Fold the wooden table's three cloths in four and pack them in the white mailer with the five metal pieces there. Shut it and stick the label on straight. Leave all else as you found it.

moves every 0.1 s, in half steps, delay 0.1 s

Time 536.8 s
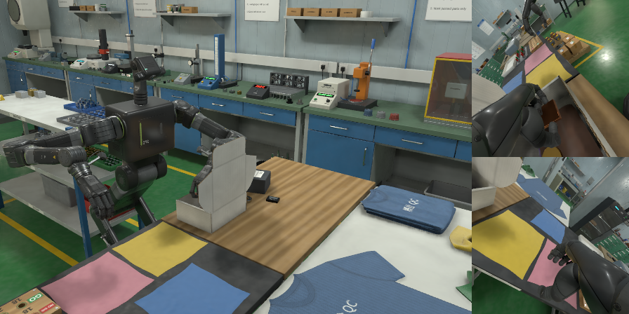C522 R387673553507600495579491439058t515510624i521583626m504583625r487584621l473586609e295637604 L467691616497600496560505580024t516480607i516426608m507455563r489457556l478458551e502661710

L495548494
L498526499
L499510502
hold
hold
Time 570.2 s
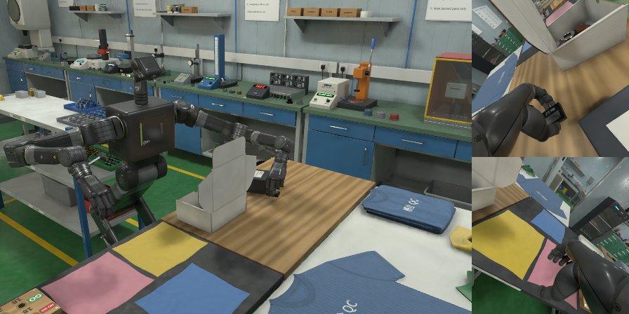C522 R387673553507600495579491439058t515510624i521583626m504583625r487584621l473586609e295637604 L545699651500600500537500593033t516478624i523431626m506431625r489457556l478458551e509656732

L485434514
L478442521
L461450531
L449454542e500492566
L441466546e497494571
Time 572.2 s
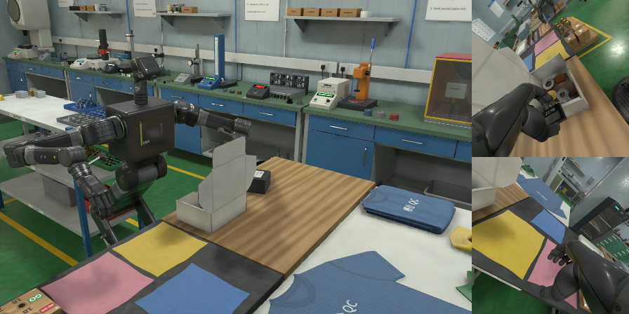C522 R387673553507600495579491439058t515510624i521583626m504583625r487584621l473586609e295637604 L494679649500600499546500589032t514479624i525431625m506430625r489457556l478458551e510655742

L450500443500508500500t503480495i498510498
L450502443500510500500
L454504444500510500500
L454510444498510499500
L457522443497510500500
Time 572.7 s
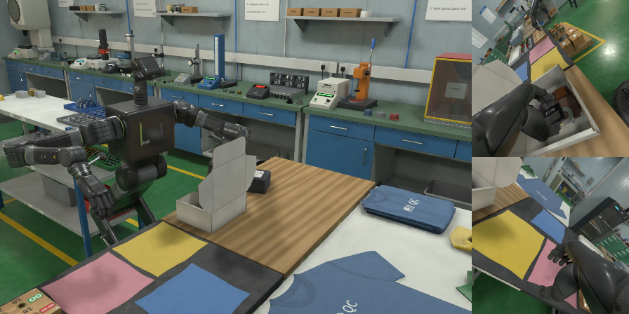C522 R387673553507600495579491439058t515510624i521583626m504583625r487584621l473586609e295637604 L481680635500600500553500585033t515478624i524431626m506431625r489457556l478458551e508657726

L459534447497510500500
L470546459500510500500
L483550476
L492550490500504500500
L498542499
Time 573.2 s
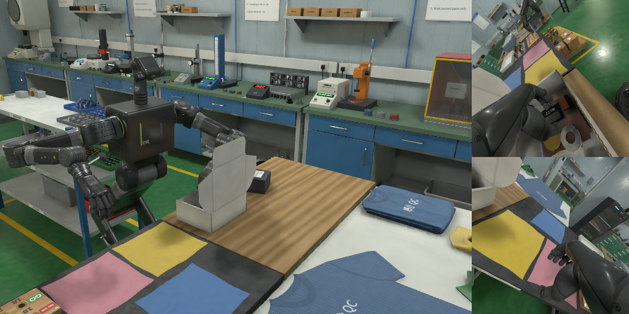C522 R387673553507600495579491439058t515510624i521583626m504583625r487584621l473586609e295637604 L473689623500600500559500580033t515478624i524431626m506431625r489457556l478458551e503661714

L499524502
L500508503
hold
hold
L500500503
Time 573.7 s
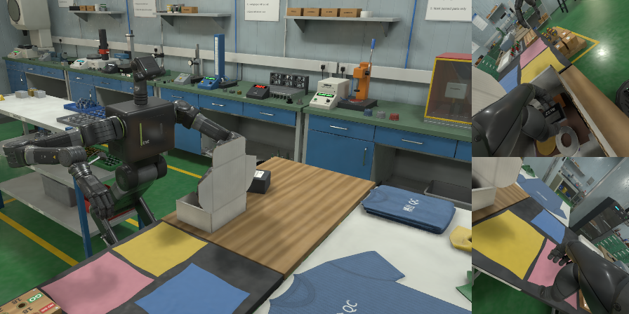C522 R387673553507600495579491439058t515510624i521583626m504583625r487584621l473586609e295637604 L472695623500600500560500580033t515478624i524431626m506431625r489457556l478458551e502664715

L500504503
L500508503
L502510501
L502510501
L500510503
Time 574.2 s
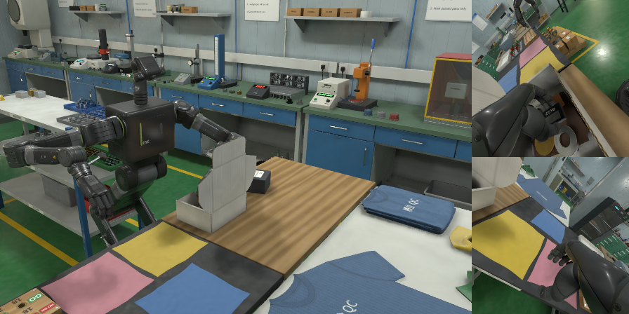C522 R387673553507600495579491439058t515510624i521583626m504583625r487584621l473586609e295637604 L473697623500600500560500580033t515478624i524431626m506431625r489457556l478458551e502665715

L499510502
L500512503
L499510502
L500510503
L500510503498498499500
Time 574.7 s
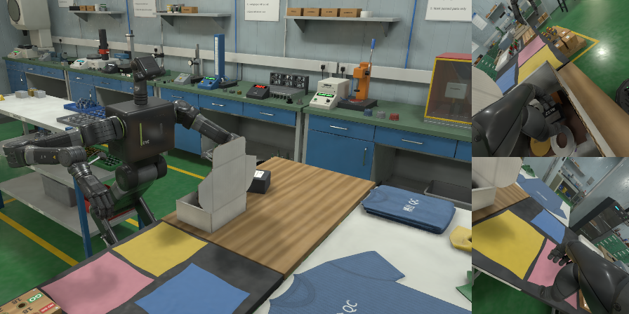C522 R387673553507600495579491439058t515510624i521583626m504583625r487584621l473586609e295637604 L472700623500600500560500580033t515478624i524431626m506431625r489457556l478458551e501666715

L502510501
L500510503
L500496503
hold
hold
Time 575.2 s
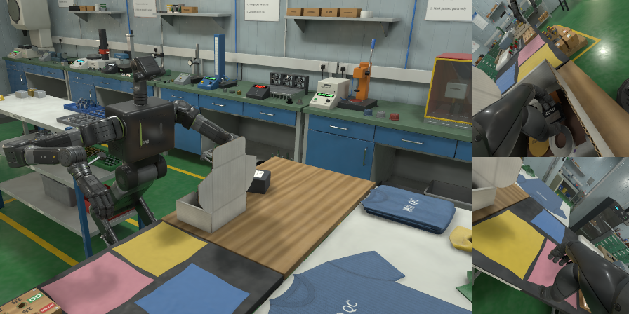C522 R387673553507600495579491439058t515510624i521583626m504583625r487584621l473586609e295637604 L472701623501600499559500581033t515478624i524431626m506431625r489457556l478458551e501667716

hold
hold
hold
L502500501t502485497i499509498m500507498
Lt501495499i500503499m500502499
Lt500501500i500499500m500499500
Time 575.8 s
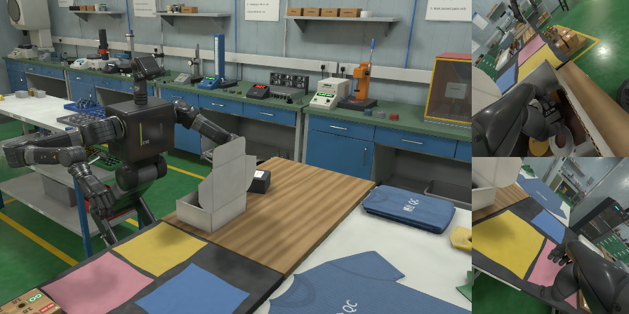C522 R387673553507600495579491439058t515510624i521583626m504583625r487584621l473586609e295637604 L472701623501600499559500581033t515478624i524431626m506430625r489457556l478458551e501667716

Lt500501500i500499500m500499500
Lt500502500i500498500m500498500
L500498503t500502500i500498500m500498500
Lt500506500i500494500m500495500r500501501l500501501
Lt499505500r500501502
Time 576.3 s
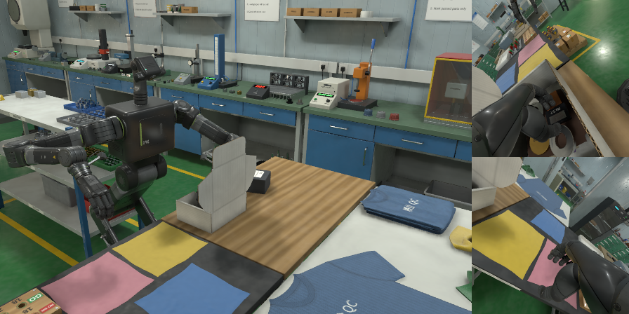C522 R387673553507600495579491439058t515510624i521583626m504583625r487584621l473586609e295637604 L472701623501600499559500580037t516480624i524428626m506428625r489457556l478458551e501667716

Lt499505500r500502506l501502505
Lr500501504l501501503
Lr500502507l501501506
hold
Lt500500501r500501505l501501504
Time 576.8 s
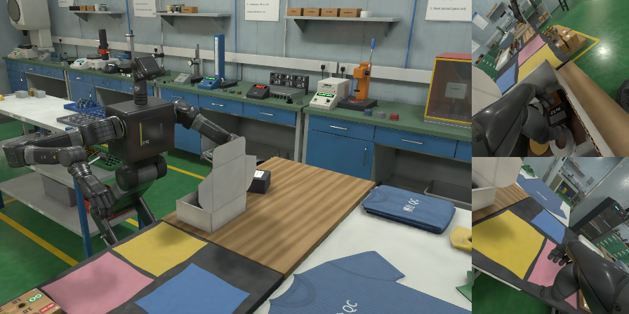C522 R387673553507600495579491439058t515510624i521583626m504583625r487584621l473586609e295637604 L472701623501600499559500581047t515485624i524423626m506424625r490459561l478460555e501667716

Lr500500502l500500502
Lt500499500
Li500501500
L502490501
L502472501t500499500
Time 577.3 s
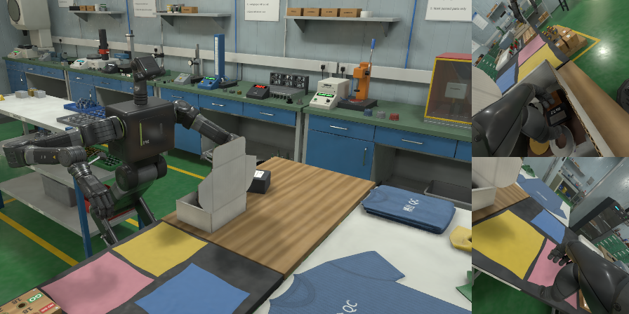C522 R387673553507600495579491439058t515510624i521583626m504583625r487584621l473586609e295637604 L472701623501600499559500581046t515485625i524423626m506424625r490460566l478461560e501667716

L502450504500496500500
L504432508500490500500t500498500
L512426518502482501500
L521426529502476501500
L529434539499472502500
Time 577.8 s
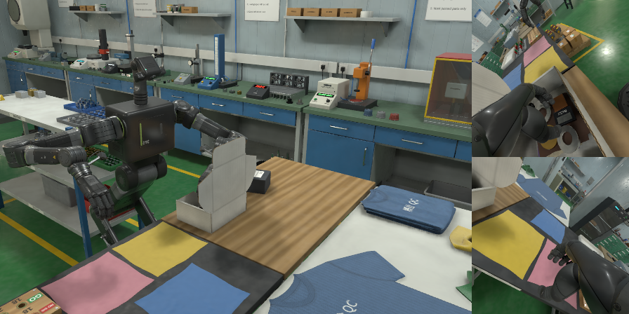C522 R387673553507600495579491439058t515510624i521583626m504583625r487584621l473586609e295637604 L473690624501600500554500584044t515483624i524424626m506424625r490460566l478461560e503662716

L530446541497470500500
L530458541497470500500
L528464537496470502500
L528466537496470502500
L528470537496470502500
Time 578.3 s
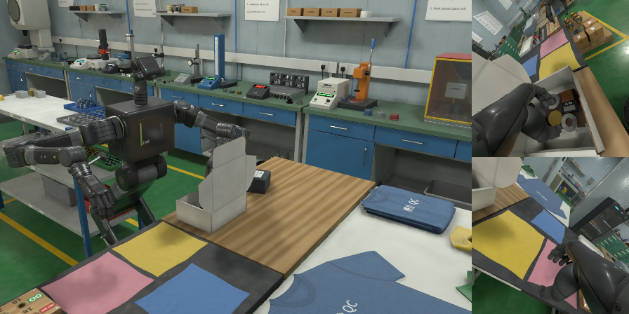C522 R387672554507600495579491439058t515510624i521583626m504583625r487584621l473586609e295637604 L480677633500600498533502595044t515483624i524424626m506424625r490460566l478461560e508658726

L530472538496470502500
L530476538494470501500
L531480536494470501500
L530484538496470499500
L528488534497472500500
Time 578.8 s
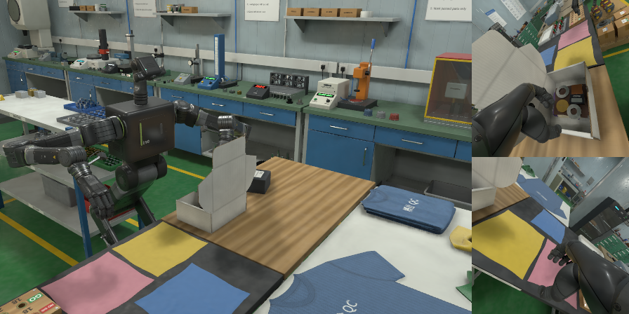C522 R387672554507600495579491439058t515510624i521583626m504583625r487584621l473586609e295637604 L488671642500600493505507600044t515483624i524424626m506424625r490460566l478461560e510656739

L522492528497478500500
L515498518497486500500
hold
L502500504500498500500
hold
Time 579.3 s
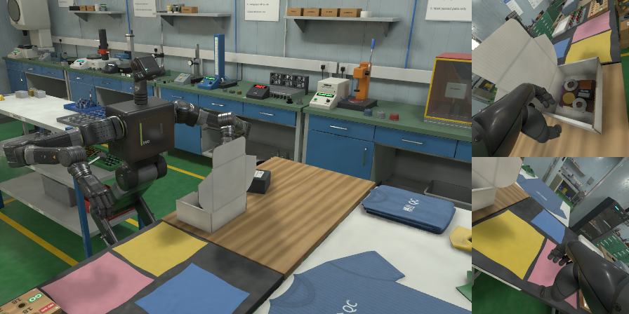C522 R387672554507600495579491439058t515510624i521583626m504583625r487584621l473586609e295637604 L492670646501600491492509599044t515483624i524424626m506424625r490460566l478461560e510655744

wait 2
R504496501
R512490494501500498500
R525480486504500498500e518482474
R540470477507498497500e530474460
R562464475509496494500e544468448
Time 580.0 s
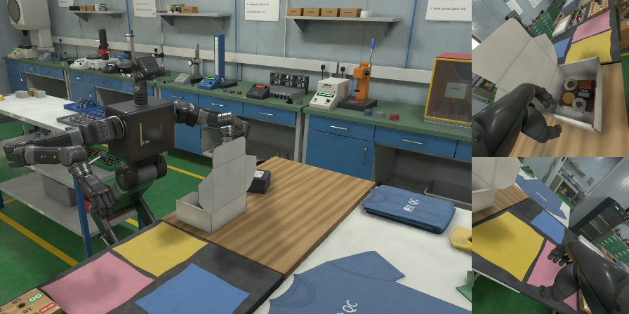C522 R390670552508600496579491439058t515510624i521583626m504583625r487584621l473586609e298634600 L491670646501600491492509599044t515483624i524424626m506424625r490460566l478461560e510655744

R582458474512494489500
R604456480518494485500
R625458489525492481500e590488431 Le501500498
R643460502532492476500e603504433
R655468516542492471500e613526435
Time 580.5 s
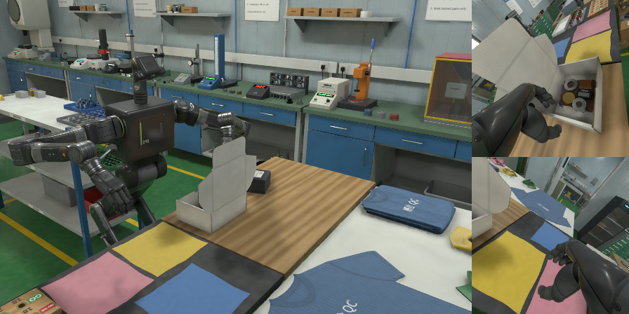C522 R411661547517598510581492442058t515510624i521583626m504583625r487584621l473586609e315630585 L492670646501600492492508599044t515483624i524424626m506424625r490460566l478461560e510655744

R664472524551492465500e618542443
R643482529553494466500e608556461
R628490530556496466500e598568475
R609496530557498467500e590574487
R589504523555500470500e576574497
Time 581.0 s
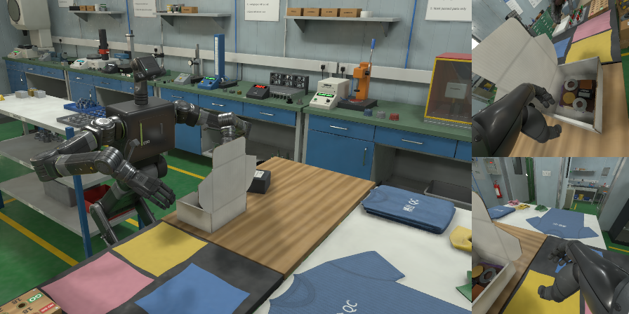C522 R445656552538580546582493443058t515510624i521583626m504583625r487584621l473586609e337639575 L492670646501600492492508599044t515483624i524424626m506424625r490460566l478461560e510655744

R569508516550502474500e560568505
R549510510541504480500e546558508
R533508506532504486500e532544510
R517506504520504492500
R507500505
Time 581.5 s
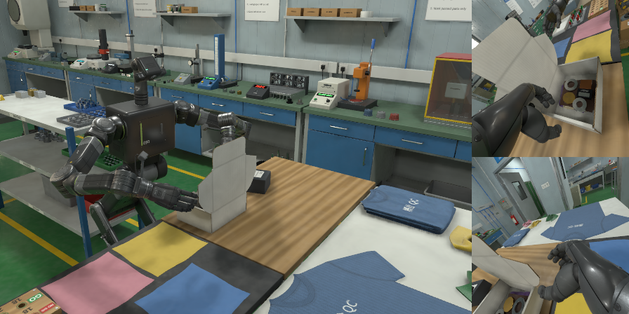C522 R461657556552548571581499441058t515510624i521583626m504583625r487584621l473586609e351654576 L492670646501600492492508599044t515483624i524424626m506424625r490460566l478461560e510655744

R502498504501500498500
hold
hold
hold
hold
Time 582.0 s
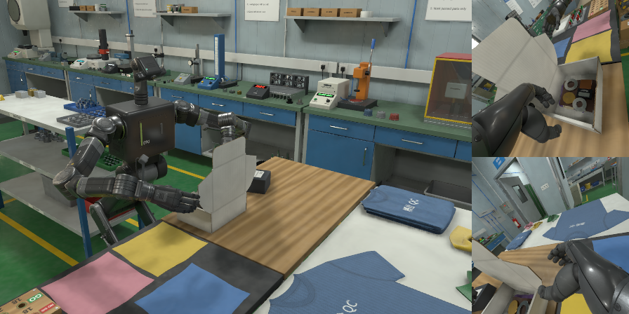C522 R463657557553544572580500440058t515510624i521583626m504583625r487584621l473586609e352656576 L492670646501600492492508599044t515483624i524424626m506424625r490460566l478461560e510655744

R498496503
R497494505
hold
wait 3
Lt500503501i499495501m500498501r500500501
Lt500512501i499486501m499491501r500502512l501502505
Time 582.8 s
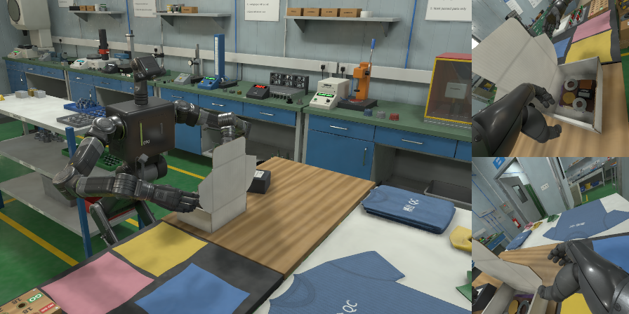C522 R462657557553544572580500440058t515510624i521583626m504583625r487584621l473586609e352655576 L492670646501600492492508599044t515483624i524424626m506424625r490460566l478461560e510655744

Lt500522500i498480500m499480501r499488541l501500525
Lt500525498i498476498m498475500r497456554l497477546
Lt500519497m498479499r498438542l492441539
Li499491498r499449517l492437518
Lt500503499r500473501l496460499
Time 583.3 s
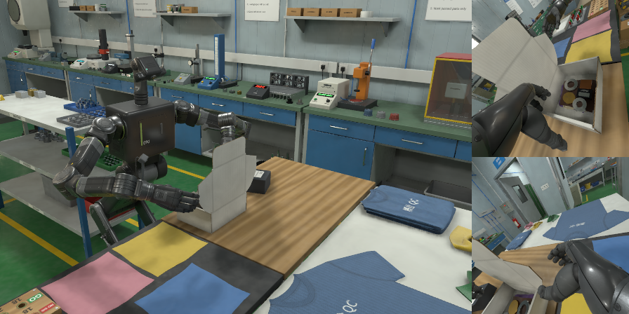C522 R462657557553544572580500440058t515510624i521583626m504583625r487584621l473586609e352656576 L492670646501600492492508599096t515511623i522396625m504396626r487413624l474425609e510655744

Lr500487498l500486495
Ll501494497
hold
Ll500497498
Rt500501500r500499500 Lt500498501i500502501l500499500
Rt500506500i500495500m500495500r500495500l500496500 L506494509498498503500t500489502i500510501m500506500r500506500l500504502
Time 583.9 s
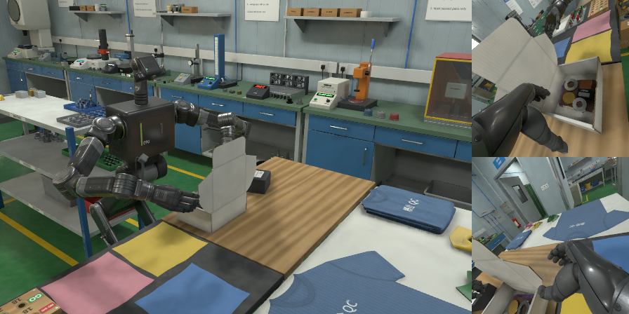C522 R462657557553544572580500440058t515510624i521583626m504583625r487584621l473586609e352656576 L492670646501600492492508599096t515512623i521394624m504394625r487393622l472396602e510655744

R499498504 L517486521495496511500t500483501i500514501m500511500r500511500l500508504
R501498506i500495500m500495500r500495500l500496500 L529478535492492519500i500512500m500512500r500511500l500509505
R503498507t500504500i500495500m500495500r500495500l500496500 L540474545489488526500t500490500i500510500m500512500r500511500l500509504
R503496507t500504500m500496500l500496500 L546472546487486530500t500490500i500511500m500512500r500511500l500511502
R503496507t501500500i500499500m499500500l500496500 L547474545487486530500t500487500i500512500m500512500r500511500l500510501
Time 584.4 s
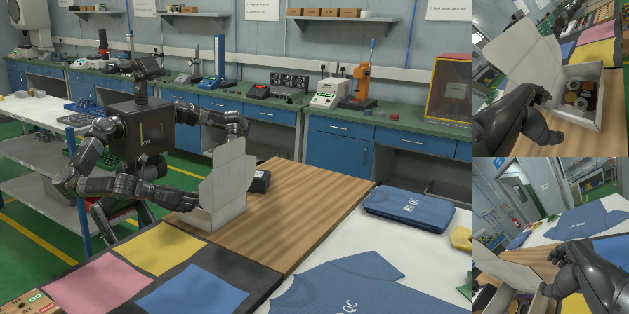C522 R462657557553544572580500440046t515516624i521577626m504577625r487578621l473581609e352656576 L496667651490599487486512598071t515495624i521410625m504407625r487406622l472407608e509654752

R503498507t501505500i500497500m500499500 L545474541487486530500t500488500i500511500m500512500r500511500l500511500
Rt500501500i500499500 L542476537487486530500t500497500i500505500m500511500r500512500l500504500
R501498506t500503500i500497500 L540478533485486531500t500498500i500504500m500505500r500505500l500505500
R501498506t499500500i500501500 L538482529485486531500t500501500m500500499r500505500
R503498507 L534486524488486531500t500495499i500504499m500500499e488496535
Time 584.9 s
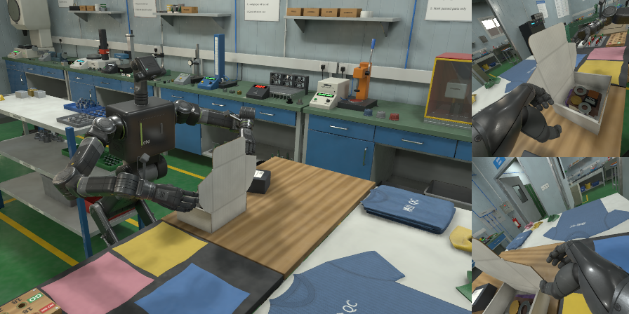C522 R463657558553544572580500440039t515520624i521574626m504575625r487575621l473577609e352656576 L506661660468591474471517594045t515484625i521424626m504424625r488423622l473420609e505654766

R501498506 L530490516488486531500t500499500i500501500m500502500
R501498506 L530492509488484528500t500498500i500502500m500501501
R501496506 L530494502488480528500t500495499i500503500m500502500
R501498506 L536496498489478526500t500499500i500501500m500501500
R501498506501500498500 L540498491490476525500i500498500
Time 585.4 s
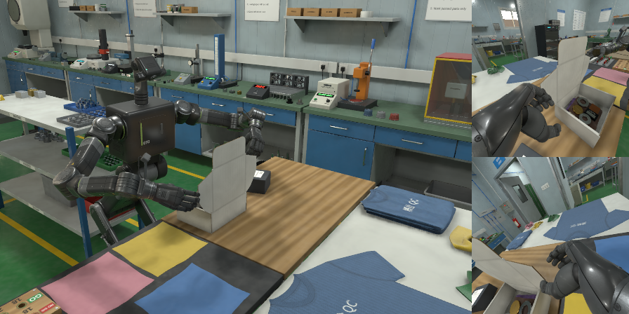C522 R464657559553544572580500440040t515520624i521575626m504575625r487575621l473577609e352656576 L514658662452578460455517587039t515480624i521427625m504424625r488425622l473423609e503654772

R501498506 L545498485490476525500
R501498506 L547498479490478525500
R501498506 L548498477489478526500t500501500
R501498506 L546498476489476526500
R501496506 L542498478492476526500
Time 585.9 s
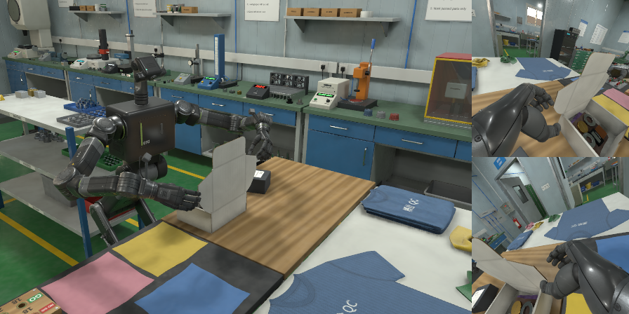C522 R465657560554543572580500440040t515520624i521575626m504575625r487575621l473577609e352656576 L525657658445563444436512576039t515480624i521425625m504426625r488425622l473423609e503657769

R501496506 L535498481492476526500
R501498506 L527498482491478523500
R501498506 L514500483491480520500
R501498506 L497500476492486514500
L477498467
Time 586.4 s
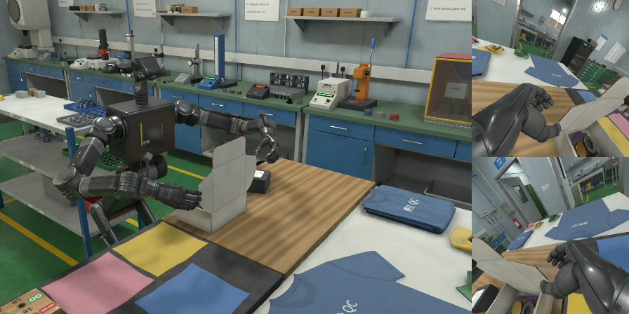C522 R465657561554543572580500440040t515520624i521575626m504575625r487575621l473577609e353656576 L533657652446547430422502562040t515481624i521425625m504426625r488425622l473423609e503660766

L473498469
L481496482500500500500
R499498502 L495498497
L499498502
hold
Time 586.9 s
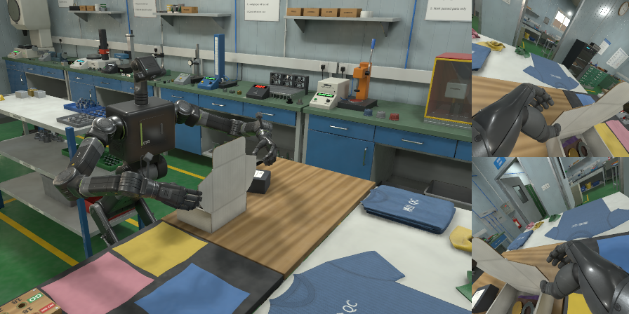C522 R466657561554543572580500440040t515520624i521575626m504575625r487575621l473577609e353656576 L529657646446544428420500560040t515481624i521425625m504426625r488425622l473423609e503661764

hold
hold
R497498500
L496498502
hold
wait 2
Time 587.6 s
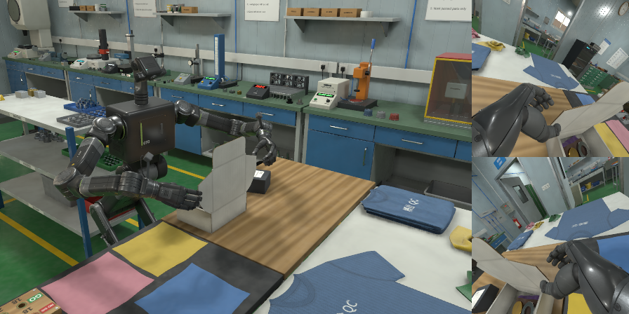C522 R466657562554543572580500440040t515520624i521575626m504575625r487575621l473577609e353656576 L529657647446544428420500560040t515481624i521425625m504426625r488425622l473423609e503661764

R504498508t500503500i500496500m500497500r500497500l500498500 L495498494t500497500i500503500m500503500r500504500l500504500
R509498516t500509500i500490500m500492500r500491500l500492500 L488498486t500491500i500509500m500509500r500510500l500509500
R516498526t500512500i500487500m500489500r500488500l500489500 L480498476t500488500i500512500m500512500r500512500l500512500
R519498528i500494500m500490500r500490500l500490500 L478498472t500495500i500505500m500504500r500505500l500505500e507496483
R523496533t500504500i500495499m500495500l500495500 L476496468t501496499i500502499m500501499r500505499l500505500
R522498532499502502500t501500500m500501500l500497500 L477496470t501500500i500502500m500502500l500502500
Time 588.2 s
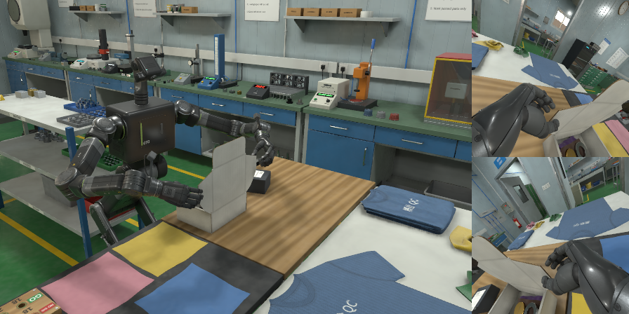C522 R469657566554543572580500440017t515531624i521564626m504563625r487563622l472566610e354657577 L526657642446544428420500560021t515471624i521435625m504435625r488435622l472433609e505661761

R518498527t501504499i499495499m500500499 L480498476t500497500i500504500m500504500l500503500
R512498521t500500499i499500500m499500500 L485498482r500501500
R506496512t500504499i500499500m500498500 L490498490i500501500m500501500
Rt500506498i500499499m500497500 Lt500493498i500503499m500501499
Lt500499500i500501500m500501500
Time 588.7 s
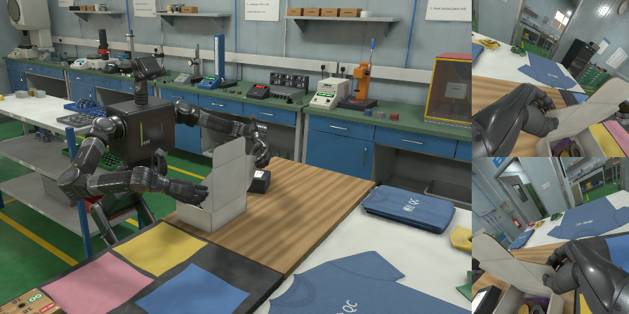C522 R473657571554544572580500440014t515533623i521561625m504563625r487562621l472564610e355657576 L522657637446544428420500560015t515469624i521438625m504438625r488438621l472436609e505662758

Ri500498500 Lt500497499i500502499
Rt500502500i500499500 Lt501496499i500503499m500502500
R499498502t500501500r500495500l500496500 Lt500501501i500500501m500501500r500501500l500501500
Rl500495500 Lt500499501i500502501m500504500r500505500l500505500
Rt500501500i500499500m500499500r500495500 Li500502501m500504500
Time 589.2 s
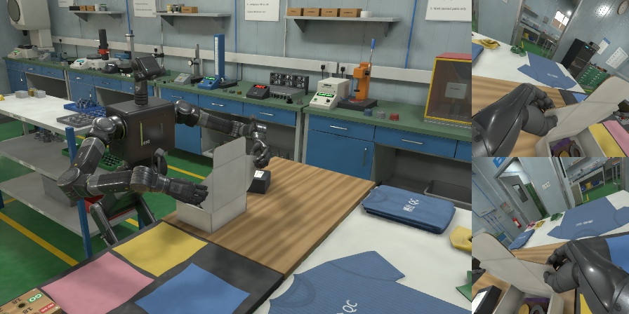C522 R473657571554544572580500440006t516539622i521558624m504561625r487561622l472563610e355657576 L522657637446544428420500560008t515464623i521441624m504440625r488438621l472436609e505662758

Lt500497500i500505500m500504500r500505500l500505500
Rt500502500 Lt500496500i500505500m500505500r500505500l500505500
Ri500499500m500499500l500499500 Li500506500m500504500r500505500l500505500
Rt500502500r500499500 Lt500496500i500505500m500505500r500505500l501505500
Ri500499500m500499500l500498500 Lt500499499i500502499m500499500r500505500l501505500
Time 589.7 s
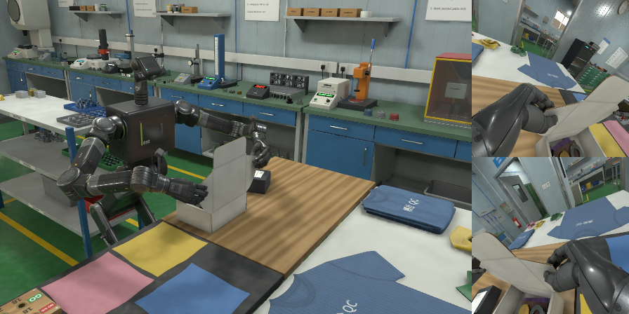C522 R473657571554544572580500440003t516540622i521557624m504560625r487556622l472559610e356657576 L522657637446544428420500560001t515462624i521446626m504446625r487446622l472444609e505662758

Ri500499500m500499500r500498500 Lt500494498i499503498m500500499
Rt500502499i500498500m500498500 Lt501491497i499503498r500501499
Lm500501499r500502499
Rr501498499l500499500 Lt501491497i500504499m500502500l500501500
Rt500503500 Lr501502499
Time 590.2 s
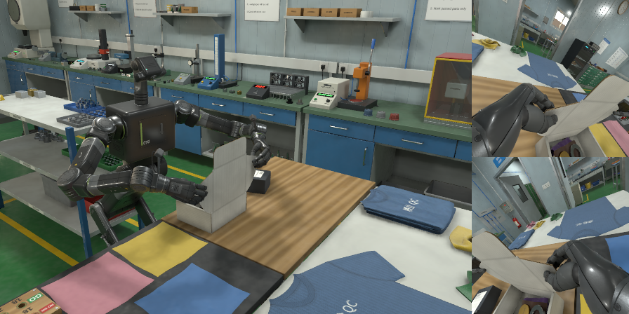C522 R473657571554544572580500440001t516540622i521556625m504557625r487555622l472557609e356657576 L522657637446544428420500560000t515461624i521447625m504447624r487448622l473449609e505662758

Li500505498
Rr500499500
Rt500504499i500498500m500499500l501499500
R498498503i500497500 L498498503502498501500r500501499
R495498507500506500500i500497499m500498500r500498499l500499500 L494498505502492501500
R491498509500514500500t500504499i500496499l500499500 L490498508500486500500
R488498514500522500500l500499500 L486498510500478500500
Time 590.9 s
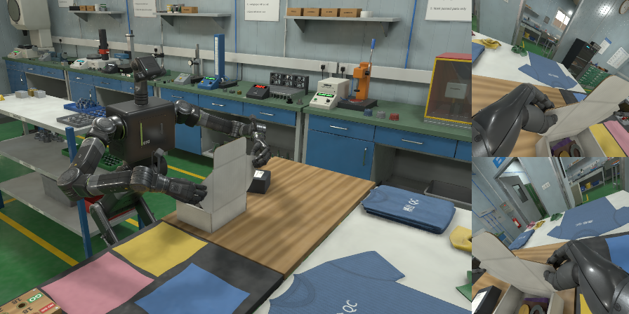C522 R473657571555544571579500439000t516541623i521556625m504556625r487555622l473555610e355657576 L522657637447544427419500558000t515461624i521447625m504447625r487448622l473450609e505661758

R486496517500526500500t501505499 L483498510500474500500
R486498517500526500500l500499500 L482498512500472500500
R487498518501526498500t501506498m500498500 L481498509500472500500
R489498519501528498500l500499500 L481498509500470500500t500492498i500503499
R488498521500528500500m500498499e474488502 L481498506499470502500
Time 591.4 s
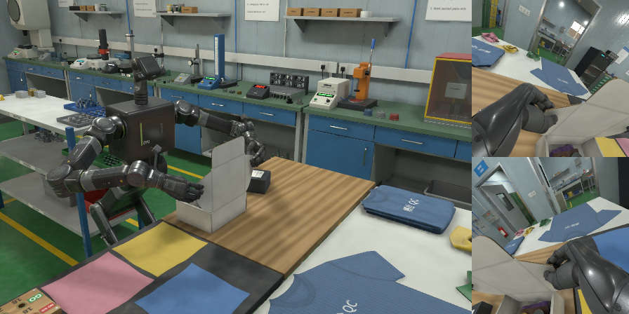C522 R470657573568544559565500424000t515541623i521555625m504556625r487556622l472554610e345653576 L519657639463545418409500541000t515462624i521448625m504447625r487447622l472449610e503663762

R490498522500528500500e483498503 L479498505499470502500
R492498521500528500500 L479498505499472502500
R492496521500528500500 L479498502500472500500
R494496523500530500500 L477498501502472501500
R496496524500530500500 L478498500500472503500t501492497m500502498l502502499e495526458
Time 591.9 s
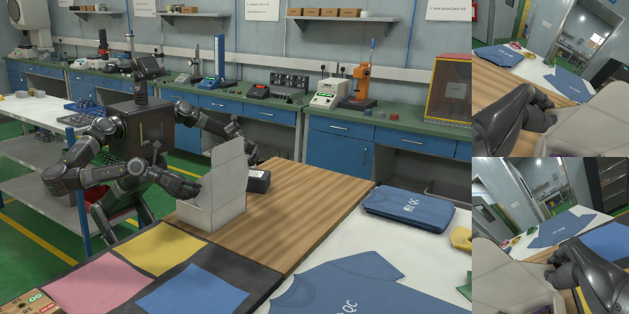C522 R468657576580544541546500411000t515541623i521555625m504556625r487557622l472553610e341654577 L516657640484544412402500518000t515462624i521448625m504447625r487446622l472449610e501670759

R496496524501528498500 L477498498499472502500e496524453
R497496522501528498500 L477498498499472502500
R497496522501528498500 L477498498500472500500
R498496523500530500500 L478496497500472500500
R498496523500530500500 L478498497500472500500
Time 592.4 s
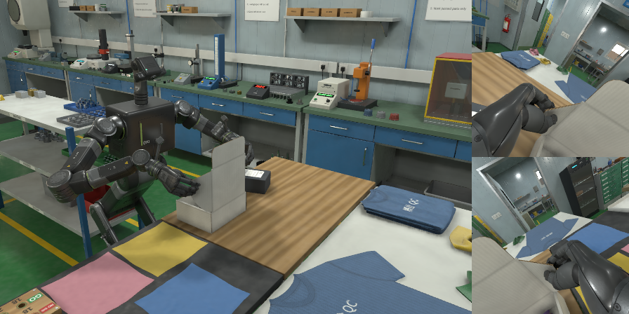C522 R467657579587544521524500403000t515541623i521555625m504556625r487556622l472553610e345661579 L512657640505544410400500494000t515461624i522447625m504447624r487447622l472449609e499676748

R500496524500530500500 L478498497500470500500
R500496522500526500500i499495498e551522507 L479498495500472500500
R501496520500522500500e545516505 L482496495500478500500
R500496514500516500500 L486498495502486501500
L491498499502492501500
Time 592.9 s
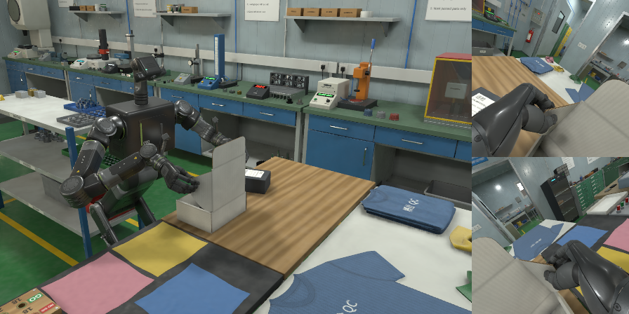C522 R466657583590544501502500400000t515541623i521555625m504556625r487556622l472553610e355667580 L509657640526544414404500472000t515461624i522447625m504447624r487447622l473450609e496680734

hold
hold
hold
R502496504
R503496502 L501498498 B499500500
R507496500 L504498498 B497499500
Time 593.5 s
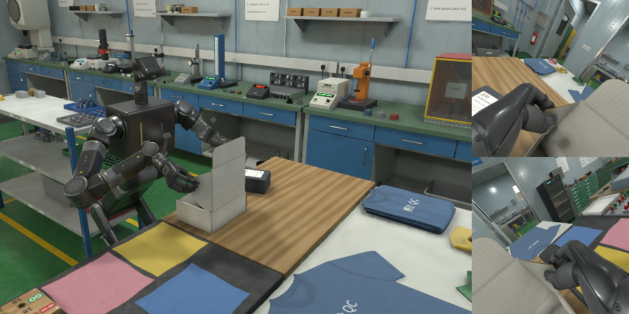C522 R466657583590544498498500400000t515541623i520555625m504556625r487556622l472553610e358668581 L508657640529545415405500468000t515461624i522447626m504447624r487447622l473450609e496681731

R510498500 L508498496 B495499500
R512498496t502505498r500499500 L511498495e506492502 B493498500
R516498494 L515498493t501493498i499505498m501503499l500499500 B492498500
R520498492 L517498493 B490497500
R522498493 L521498490 B488497500
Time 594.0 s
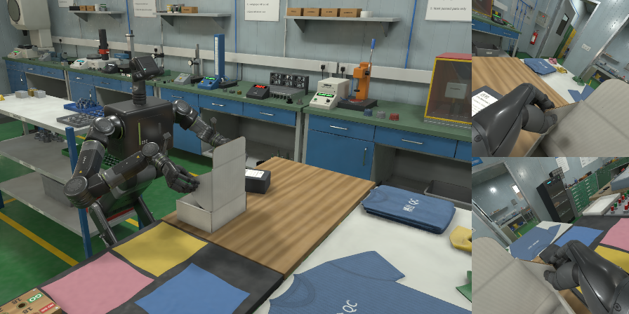C522 R466657583590544498498500400000t516541623i520555625m504556625r487556622l472553610e357668582 L508657639528545415405500468000t515461624i521447625m504447624r487447622l473450609e494680733

R525498493 L522498489 B487497500
R526496491 L525498488 B486497500
R530496489 L528496488 B485497500
R531496487 L529496486 B484496500
R532496488 L529496486 B484496499
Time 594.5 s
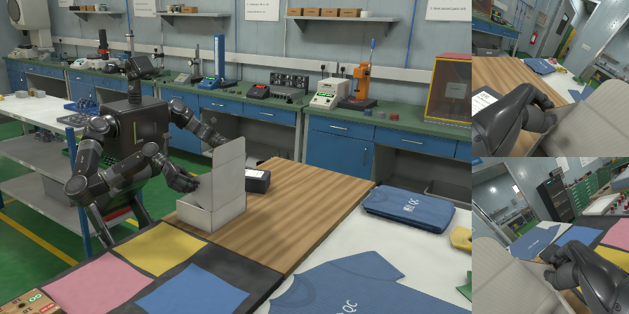C522 R466657584590544498498500400000t516541623i520555625m504556625r487556622l472553610e356668586 L508657640528545415405500468000t515461624i521447625m505447625r487447622l473449609e489679735

R534496487e529494501 L529498486e507490497 B483496499
R532498486e529494501 L530498485e508488499 B483496500
R532496486e528494502 L532498486 B483496500
R531496487e529498503 L529496486 B484496500
R531496487e528496502 L529496486 B485496500
